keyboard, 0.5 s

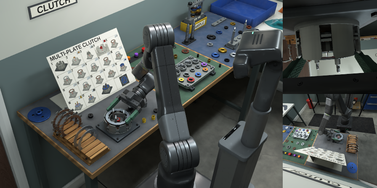R -79 1010 1128, -63 32 -70, 74 0 -67, 107. Base. Camera 1945, 1 62 79, 100 -2 0

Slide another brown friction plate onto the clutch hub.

> a1 r14 w1 i1 q1 z3
